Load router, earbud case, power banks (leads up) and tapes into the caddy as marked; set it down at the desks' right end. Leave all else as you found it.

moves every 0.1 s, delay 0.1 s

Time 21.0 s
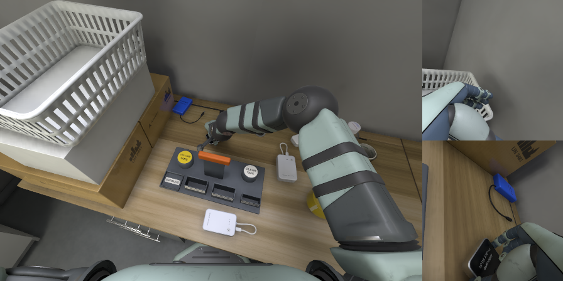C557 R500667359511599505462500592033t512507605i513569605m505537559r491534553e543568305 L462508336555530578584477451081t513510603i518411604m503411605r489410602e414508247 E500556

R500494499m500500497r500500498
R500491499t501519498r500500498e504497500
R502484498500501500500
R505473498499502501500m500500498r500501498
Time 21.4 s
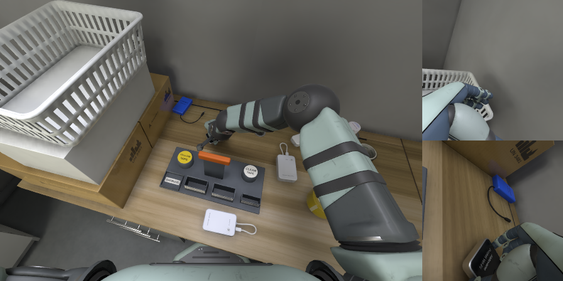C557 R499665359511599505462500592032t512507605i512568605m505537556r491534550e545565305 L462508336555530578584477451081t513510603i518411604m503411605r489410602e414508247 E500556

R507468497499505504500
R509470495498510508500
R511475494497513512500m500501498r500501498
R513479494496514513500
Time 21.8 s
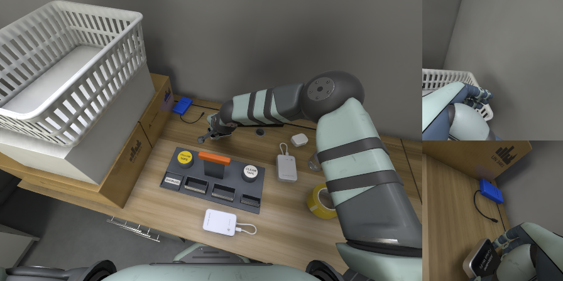C557 R502653358504600502471499596032t513507605i512568605m505537554r491535549e552557304 L462508336555530578584477451081t513510603i518411604m503411605r489410602e414508247 E500556

R514483493497514513500
R514486492498514513500
R514488492499514513500
R515490492499514513500
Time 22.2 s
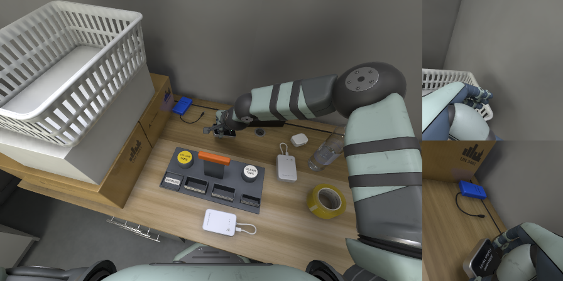C557 R507647355485599499491499600033t512507605i512568605m505538553r491536547e564554302 L462508336555530578584477451081t513510603i518411604m503411605r489410602e414508247 E500556

R515491492500514513500
R516492492501514513500
R516493493501514513500
R516493496502514513500e526508493
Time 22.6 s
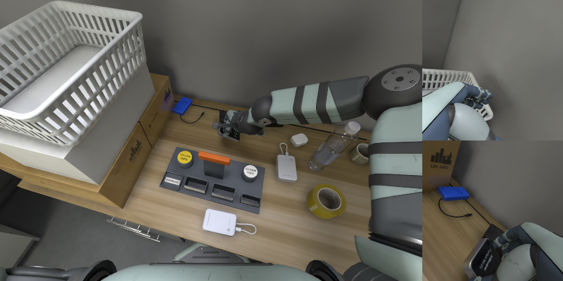C557 R512643352467594505512499599033t512507605i512568605m505538553r491536547e575554299 L462508336555530578584477451081t513510603i518411604m503411605r489410602e414508247 E500556

R515493499503514512500
R515494501503514512500t500519498i503483498r500501500
R514494504504514513500
R514494507505514513500
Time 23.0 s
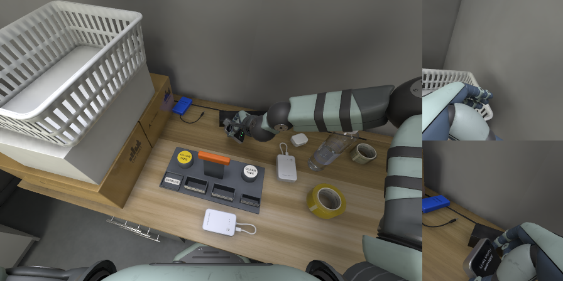C557 R518641353452586516532500595033t512507605i513568605m505538553r491536547e584557296 L462508336555530578584477451081t513510603i518411604m503411605r489410602e414508247 E500556

R514494510505514512500
R514494512506514511500
R513493515507514511500
R513494518507514511500
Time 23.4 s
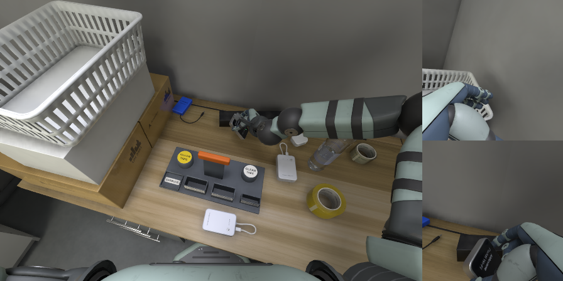C557 R524638358443575534551500586033t511508605i514569606m505538553r491537547e589561295 L462508336554530578584477451081t513510603i518411604m503411605r489410602e414508247 E500556

R513494521508514511500
R514494523509514510500t503519498
R513494524509514510500
R511495523508513509500
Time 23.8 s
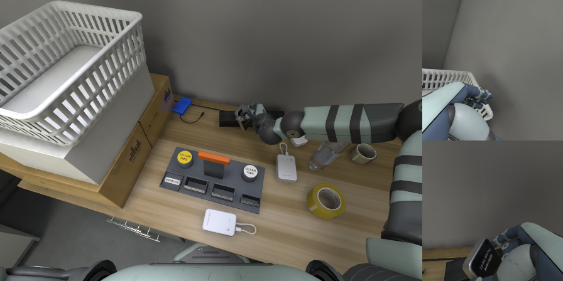C557 R529635368442561553567499574033t511508605i514569606m505538553r491537547e589566295 L462508336554530578584477451081t513510603i518411604m503411605r489410602e414508247 E500556

R509496519507511507500
R506497512506508505500
R503498506504505503500
hold
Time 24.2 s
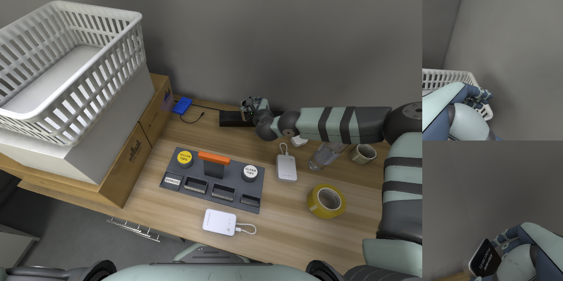C557 R533634376445550566577500564033t512508605i514569606m505538553r491537547e587569296 L462508336554530578584477451081t513510603i518411604m503411605r489410602e414508247 E500556

hold
hold
hold
Rt503519498i500483497
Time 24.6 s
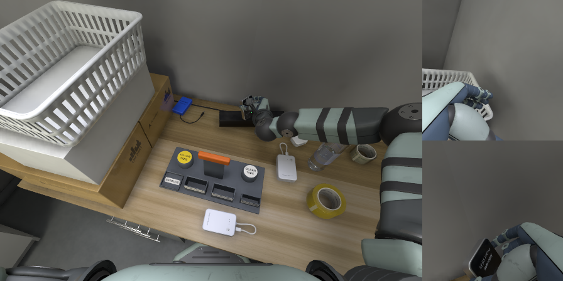C557 R533634376445550567578500563033t512508605i514569606m505538553r491537547e587570297 L462508336554530578584477451081t513510603i518411604m503411605r489410602e414508247 E500556

hold
R499500499
hold
hold
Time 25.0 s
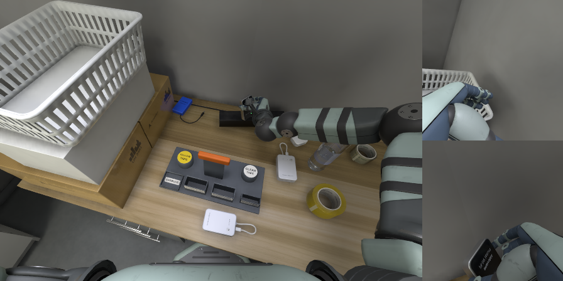C557 R533634376445550567577500563033t513508605i512569605m505538553r491537547e587570297 L462508336554530578584477451081t513510603i518411604m503411605r489410602e414508247 E500556

hold
B498501499
B494506494
R500498498 B487513487
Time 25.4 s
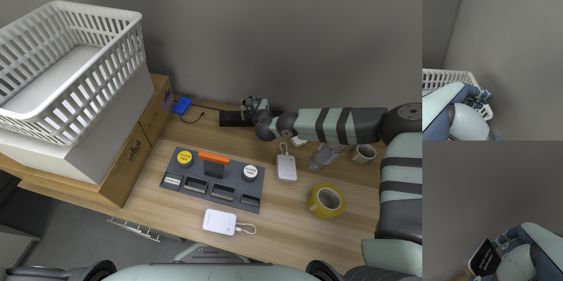C557 R532635376445550567577500563033t513508605i512568605m505538553r491537547e586570296 L462508336554530578584477451081t513510603i518411604m503411605r489410602e414508246 E500556

B480521480
B474527474
B468533468
B463538462
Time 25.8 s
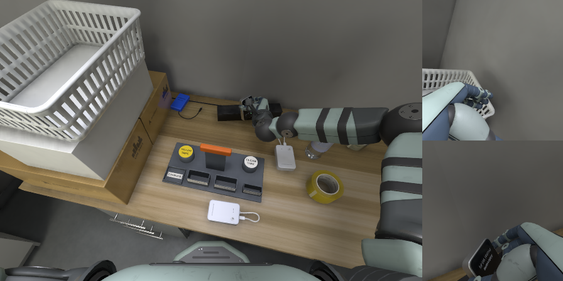C557 R532634376445550567577500563033t513508605i512568605m505538553r491537547e588569299 L462508335554530578584477451081t513510603i518411604m503411605r489410602e415508247 E500556

B459543458
B456548454
Rt500519498 B453551452
B452552449
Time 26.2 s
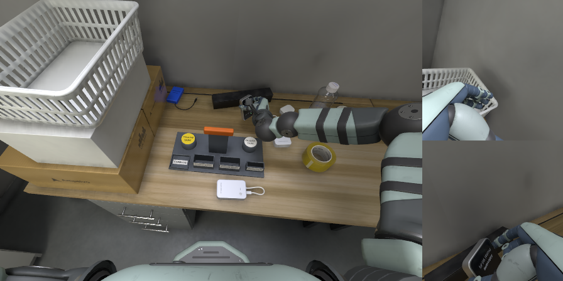C557 R532634376445550567577500563033t513508605i512569605m505538553r491537547e588570301 L462508335554530578584477451081t513510603i518411604m503411605r489410602e416508248 E500556

B451553449
B451553449
B452552450
B454549452
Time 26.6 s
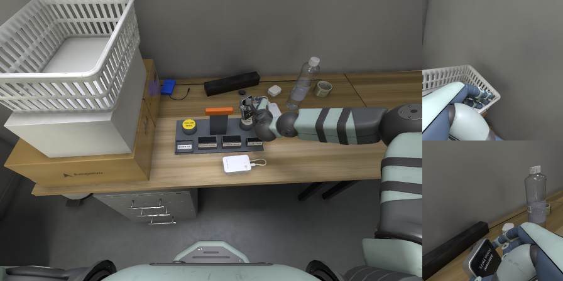C557 R533634377445550567577500563033t512508605i512569605m505538553r491537547e587570297 L462508336554530578584477451081t513510603i518411604m503411605r489410602e414508247 E500556

B457546455
B460542459
B465537464
B470531470
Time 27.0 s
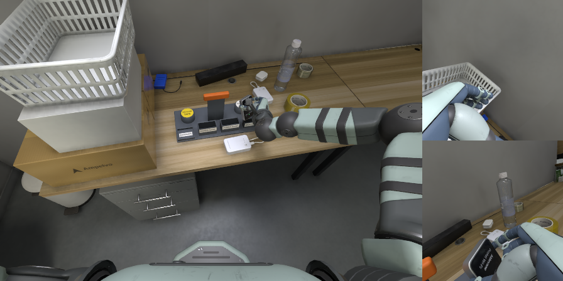C557 R533634377445550567577500563033t512508605i512569605m505538553r491537547e587570297 L462508336554530578584477451081t513510603i518411604m503411605r489410602e415508248 E500556

B476525476
B482518482
B489511489
hold
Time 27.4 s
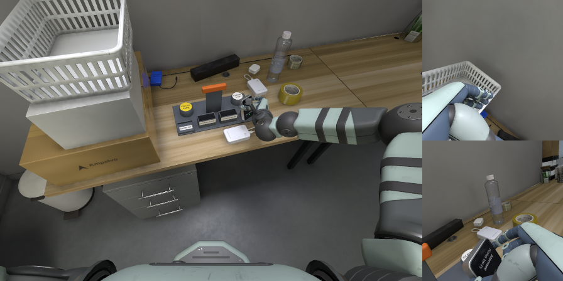C557 R533634377445550567578500563033t512508605i512569605m505538553r491537547e588570298 L462508336555530578584477451081t513510603i518411604m503411605r489410602e415508248 E500556

hold
hold
hold
hold
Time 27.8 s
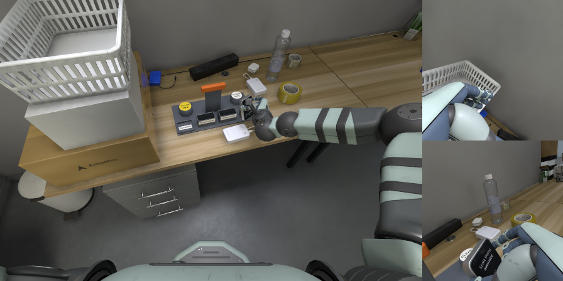C557 R533635376445550567578500563033t512508605i512569605m505538553r491537547e587570296 L462508336554530578584477451081t513510603i518411604m503411605r489410602e414508246 E500556

hold
hold
hold
hold
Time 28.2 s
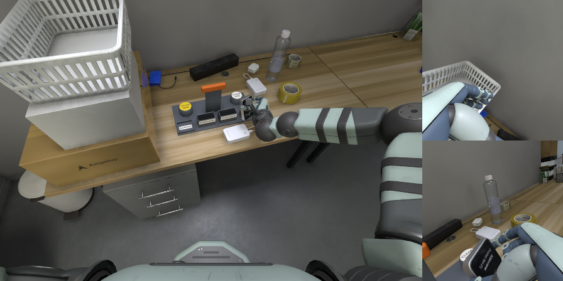C557 R533634376445550567578500563033t512508605i512569605m505538553r491537547e587570297 L462508336555530578584477451081t513510603i518411604m503411605r489410602e414508247 E500556

hold
hold
R501498501501502501500
R502498504503504502500
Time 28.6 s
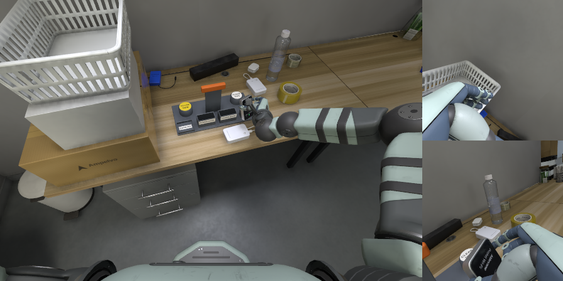C557 R533634377446549568578500562033t512508605i512569605m505538553r491537547e587570297 L462508336554530578584477451081t513510603i518411604m503411605r489410602e414508247 E500556

R504498508506507504500
R505497511508511505500
R505496513509513506500
R506496514510513505500
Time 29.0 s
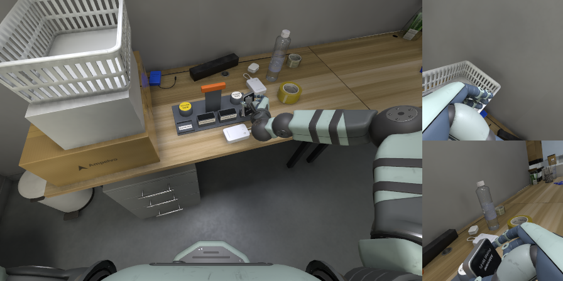C557 R535633382453539579586500551033t512508605i512569605m505538553r491537547e584574299 L462508336554530578584477451081t513510603i518411604m503411605r489410602e414508247 E500556

R507496515511513505500
R507498516511513505500
R506506515510513504500
R505515513509512503500
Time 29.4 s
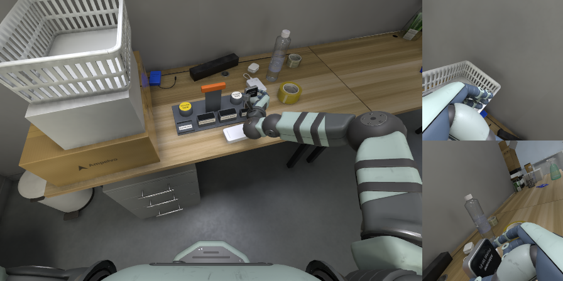C557 R538633389467523592594499534033t512508605i512569605m505538553r491537547e576582301 L462508336554530578584477451081t513510603i518411604m503411605r489410602e414508247 E500556

R503519507507508502500
R501516502504504501500
R501509499502502500500
hold
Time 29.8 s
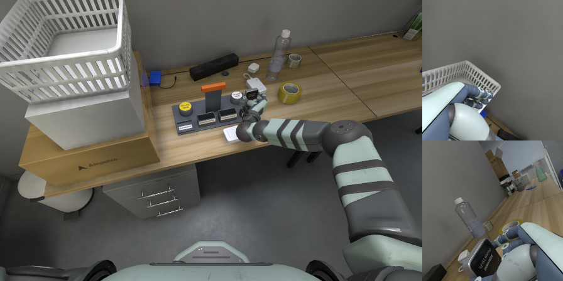C557 R539639391474516595596499526033t512508605i512569605m505538553r491537547e570589302 L462508336554530578584477451081t513510603i518411604m503411605r489410602e414508246 E500556

hold
hold
R500501498502500502500
R499503497503500503500
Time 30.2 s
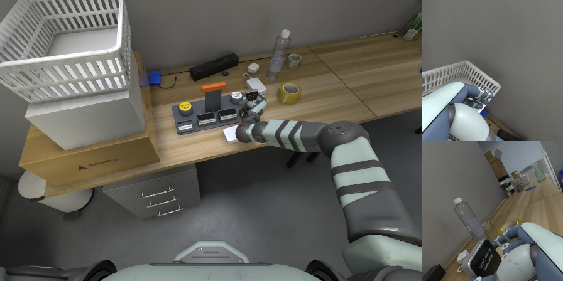C557 R540639391474515595597499526033t512508605i512569605m505538553r491537547e569589302 L462508336554530578584477451081t513510603i518411604m503411605r489410602e414508247 E500556

R499506497503500502500
R500507498
R500509499
R500509499
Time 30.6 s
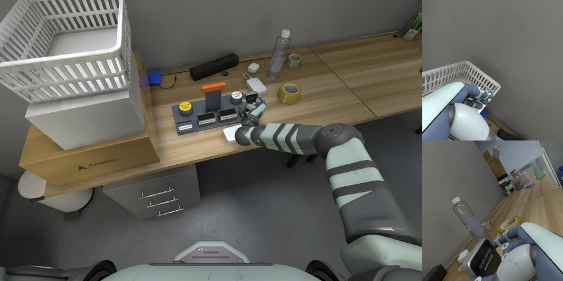C557 R539643391474512596597500526033t512508605i512569605m505538553r491537547e567591302 L462508336554530578584477451081t513510603i518411604m503411605r489410602e414508247 E500556

R500512499
R500514499
R500514499
R500513499
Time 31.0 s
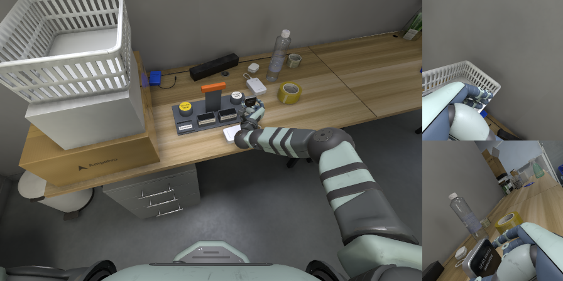C557 R539648391474512596596500526033t512508605i512569605m505538553r491537547e564595302 L462508336554530578584477451081t513510603i518411604m503411605r489410602e414508247 E500556

R500509499
R500505498
hold
hold
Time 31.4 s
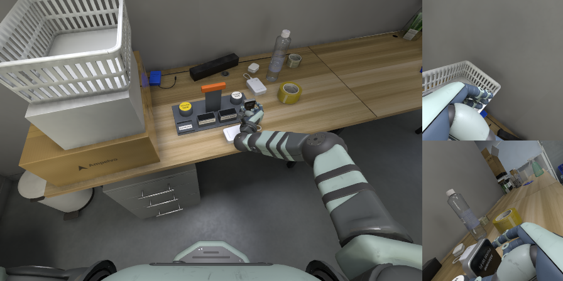C557 R539651391474512596596500526033t512508605i512569605m505538553r491537547e563597301 L462508336554530578584477451081t513510603i518411604m503411605r489410602e414508247 E500556

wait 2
Li499500500m500506500r500501500
Li498500500m500528495r500517501
Li496500500m501547477r501544490
Li496500500m502544463r502554465
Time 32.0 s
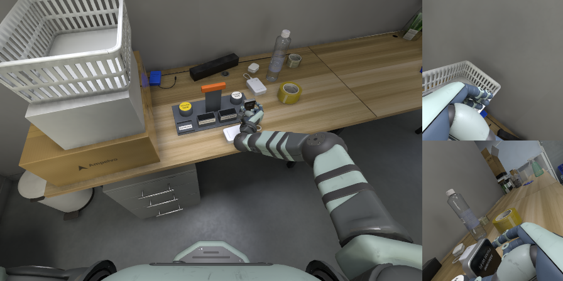C557 R539651391474512596596500526033t512508605i512569605m505538553r491537547e563597301 L462508336554530578584477451078t513510603i516411604m503428604r489419603e414508247 E500556

Lm503525466r502538456
hold
Lm500502493
Lm500501495r500501495
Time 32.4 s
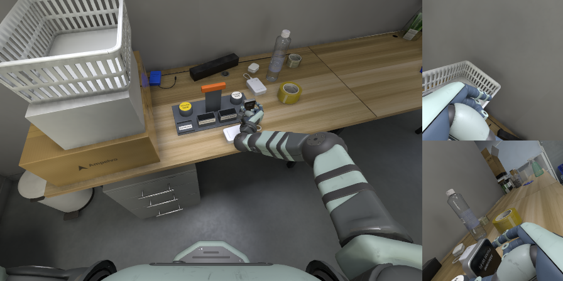C557 R539651391474512596596500526033t512508605i512569605m505538553r491537547e563597301 L462508336554530578584477451060t513511603i513412604m506463567r492467560e414508247 E500556

Rt500514499i502487499 Lt500499501i500502501r500500496
Rt500505500i501496500 Lt500495501i500505501
R501498498t500499500i500501500 Lt500492501i500507501
Lt500489501
